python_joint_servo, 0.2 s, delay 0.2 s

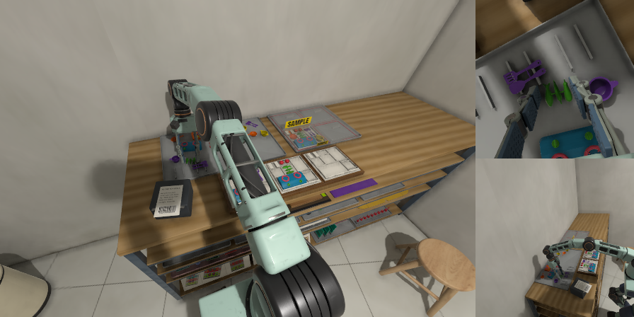R joints -3 66 13 40 -5 93 23, 620 110 28, -33 7 -94, 21 98 0, 50. Torso joints 264. Base. Camera -3 108 603, 67 -23 -70, -33 -94 0
arm.servo_j([-0.055, 1.160, 0.231, 0.693, -0.084, 1.621, 0.408])
arm.gripper.move(0.050)
torso.move(0.264)
base.move(0.000, 0.000, 0.000)

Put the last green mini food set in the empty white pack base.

arm.servo_j([-0.054, 1.160, 0.230, 0.696, -0.081, 1.618, 0.416])
arm.gripper.move(0.038)
